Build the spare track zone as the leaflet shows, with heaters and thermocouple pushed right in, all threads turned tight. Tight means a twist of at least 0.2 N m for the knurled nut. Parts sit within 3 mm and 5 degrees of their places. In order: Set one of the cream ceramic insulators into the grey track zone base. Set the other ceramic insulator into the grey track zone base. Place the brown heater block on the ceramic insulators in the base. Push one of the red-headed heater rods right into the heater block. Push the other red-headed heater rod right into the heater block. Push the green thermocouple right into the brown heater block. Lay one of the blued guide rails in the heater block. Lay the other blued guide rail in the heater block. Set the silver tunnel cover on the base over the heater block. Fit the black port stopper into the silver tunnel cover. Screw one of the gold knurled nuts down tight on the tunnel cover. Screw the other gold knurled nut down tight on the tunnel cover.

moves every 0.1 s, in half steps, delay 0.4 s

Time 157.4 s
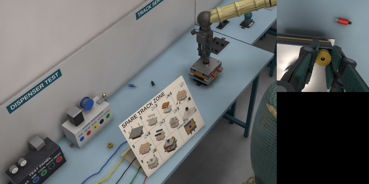C544 R563826650500600499579500561022e677735637

R500500500501606498500
R501500498501606498500e489474491
R501500498501606498500
R501500498500606500500e485472489
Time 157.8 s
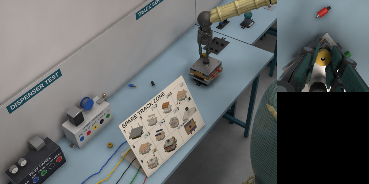C544 R563826650500600499597500476022e676730636

R501500498500606500500
R501500498499606497500e484470486
R501500498499606497500
R501500498501606498500e482470486
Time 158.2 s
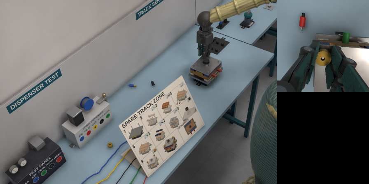C544 R563826650500600500551500414022e674725634

R501500498501606498500
R501500498500606500500e478464481
R501500498500606500500
R501500498501606498500e472464479
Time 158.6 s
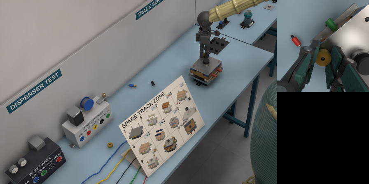C544 R563826650500600499475499403022e670718631

R499500497499606497500
R499500497498606499500e466460472
R499500497501606498500e463458470
R501500498501606498500
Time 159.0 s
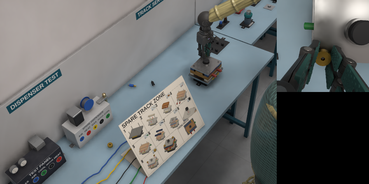C544 R563826650500600500419499442022e666710627

R499500497501606498500e455456463
R499500497501604498500
R499500497501606498500e448458459
R499500497501606498500
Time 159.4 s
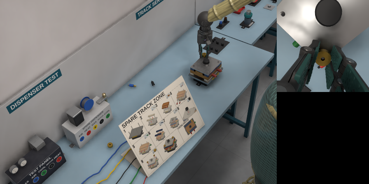C544 R563826650500600499404500527022e659702622

R499500497500582500510
R499500497500540500500
hold
hold
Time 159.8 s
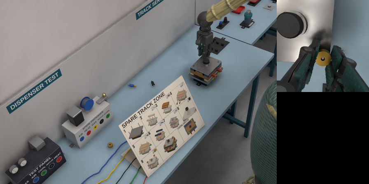C544 R563826650500600500452500588022e650693614

R500500500501474498500e516512514
R498498499500432500500
R502500501500404500500e549538542
R502500501500394500500
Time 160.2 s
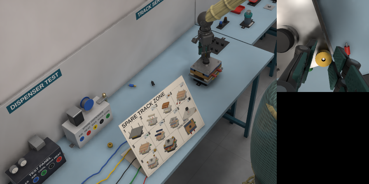C544 R563826650500600499478501597032e643689609

R500500500500394500500e549544542
R498498499500394500500
R500500500500394500500e543546536
R500500500500392500500
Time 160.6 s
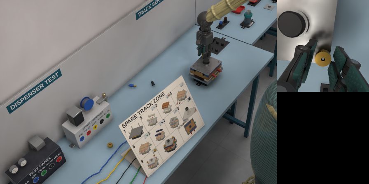C544 R563826650500600500439500579032e650693614

R500502500498394499500e535544531
R499500497498394499500
R499500497499394502500e529542524
R499500497499394502500
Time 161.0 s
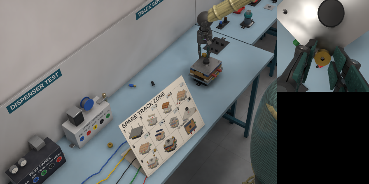C544 R563826650500600500400500502032e660703622

R500500500500394500500e524538519
R500498500500394500500
R500500500500394500500e521536518
R499500497500394500500
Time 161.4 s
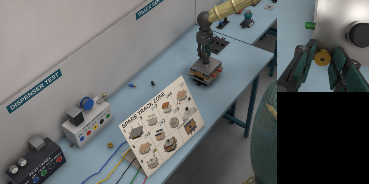C544 R563826650500600499429500429032e666712628

R500500500500392500500e513534515
R498500499500392500500
R498500499500392500500e512530512
R501500498500394500500
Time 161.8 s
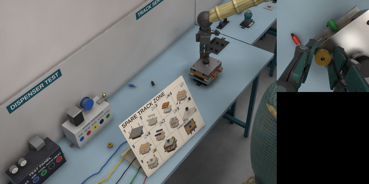C544 R563826650501600500501500400032e671719632

R501500498499394502500e513528510
R499498497499394502500
R500500500500394500500e509526509
R500500500500394500500
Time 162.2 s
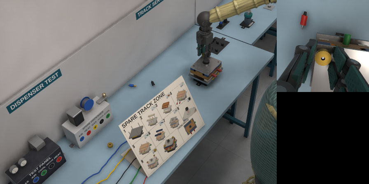C544 R563826650501600500573499431032e674726634

R498500499500394500500e509526509
R498498499500396500500
R500500500500398500500e504520506
R501500498500400500500
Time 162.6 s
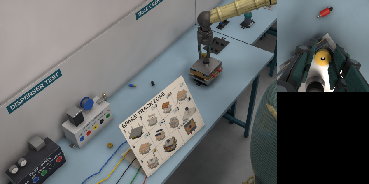C544 R563826650500600500600500494032e676731636

R501500498500414500500e507518505
R498500499500452500500
hold
hold
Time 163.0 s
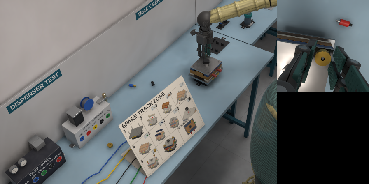C544 R563826650500600500569500573032e678736638

hold
R501498498500500500486
hold
hold
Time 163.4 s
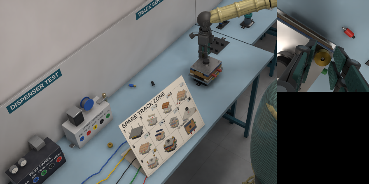C544 R563826650501600500543500590032e678738638

hold
R500498500500516500500
R500498500500556500500
R500500500500588500500e495486496
R500500500500600500500
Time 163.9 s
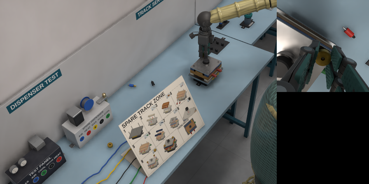C544 R563826650501600499543500590022e678738638

R500498500500602500500e493482495
R500500500501604498500
R500500500501606498500e492480494
R500500500501608498500
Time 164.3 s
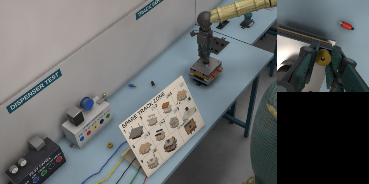C544 R563826650500600499572500569022e678736638

R500500500501608498500e491476491
R500500500501606498500
R500500500501606498500e489476491
R501500498501606498500
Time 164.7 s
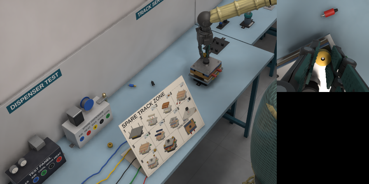C544 R563826650500600499600500498022e676732636

R501500498501606498500e487472490
R501500498501608498500
R501500498500608500500e484470486
R501500498501608498500e484472486
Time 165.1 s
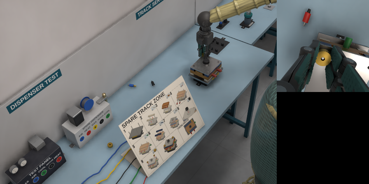C544 R563826650500600499568499427022e674726635

R501500498501606498500
R501500498500606500500e479464482
R501500498500608500500
R501500498501608498500e476464481
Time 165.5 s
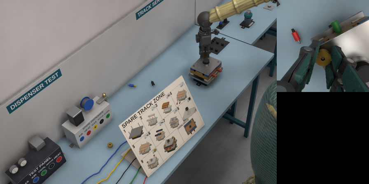C544 R563826650500600499495499400022e671720632

R501500498499600497500
R498500499498576499500
R500500500500488500500e503504503
hold
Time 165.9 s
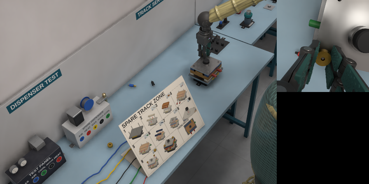C544 R563826650500600500425499434022e667712628

hold
hold
hold
R501500498500500500490
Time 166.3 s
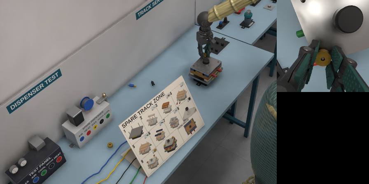C544 R563826650501600499405500468023e664709626

hold
hold
hold
R501500498500502500500
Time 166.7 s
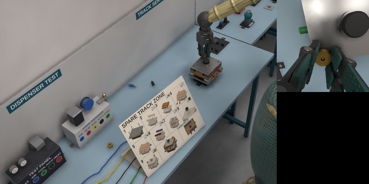C544 R563826650500600499408500461022e665710627

R501500498500506500500
R501500498500512500500
R500500500501516498500
R500500500501516498500
R500500500500516500500
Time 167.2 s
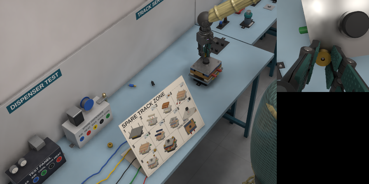C544 R563826650500600499408500461022e665710627

R501500498500516500500
R501500498500512500500
Re502502501
hold
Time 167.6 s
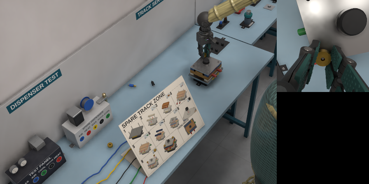C544 R563826650500600500405500469022e664708626

hold
hold
R500498500500502500518
hold
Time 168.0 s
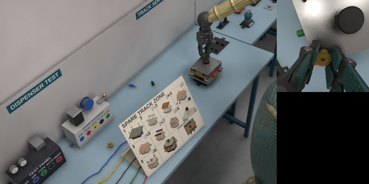C544 R563826650500600500403500474022e664708626

hold
hold
R499492497
R499474497
R500456500
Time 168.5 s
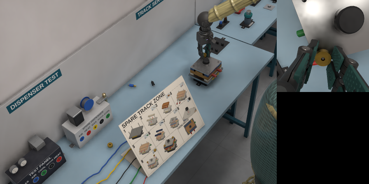C544 R563826650500600500403500475036e664708626

R500442500e516482488
R499444497e516484489
R498458499e510486491
R500476500e504490495
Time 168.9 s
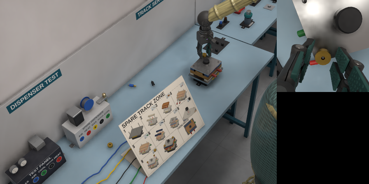C544 R563824650500600500403500475040e664707625

R501490498e502496496
hold
hold
hold
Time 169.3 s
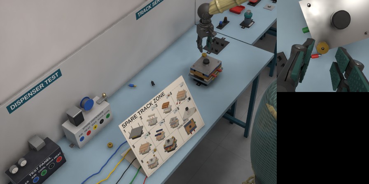C544 R563813650500600500403500475040e668703623

B500500504
B500500516
R498500499 B500500533
R493500497 B500500549
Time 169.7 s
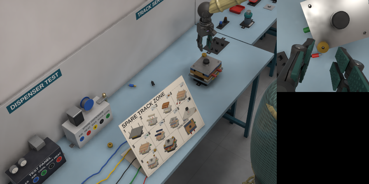C544 R563812650500600500403500475040e668702622

R493500496501500498500 B500500559
R495500497 B500500562
B500500559
B500500549
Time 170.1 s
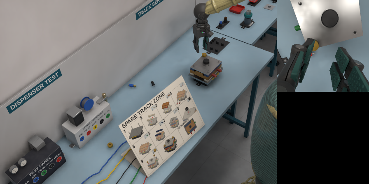C544 R555812646500600499404500471040e660702624

R503498500 B500500533
R504498501 B500500516
R506498502
hold
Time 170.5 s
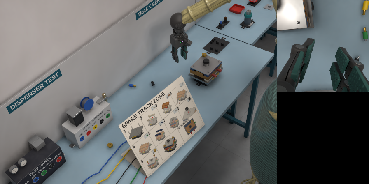C544 R526812631501600500410501456040e631702625

hold
hold
hold
hold
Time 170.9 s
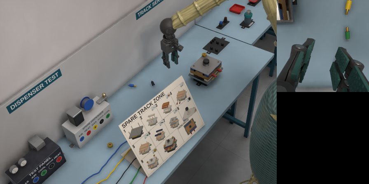C544 R513812621501600500414501449040e621702624

R500478500500496500526
R500452500500490500500
R500424497500484500500e525482495
R501406496500480500500e528482495
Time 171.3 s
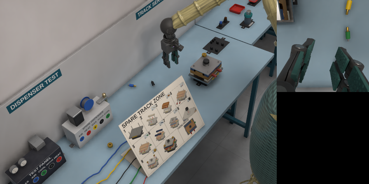C544 R514812621501600500414501449040e621702625

R498396493500476500500e528476489
R497394485500474500500e520476486
R492398467500470500500e513474482
R487404450500468500500e501474480
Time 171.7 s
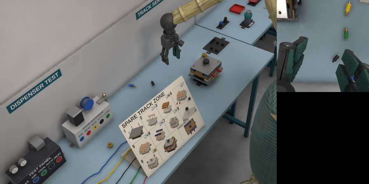C544 R514803622501600500418500443067e625700624

R483422430500466500500e488476477
R480444412498466499500e480478475
R476470398498468499500e468480473
R475488394500470500500e461484475
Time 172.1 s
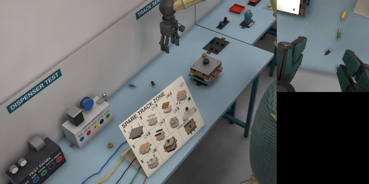C544 R513780618500600500431500428066e630694621

R473504393500472500500e455488475
R473512393500476500500e451492474
R469518395498476499500e444494473
R462520397497476500500e438498471
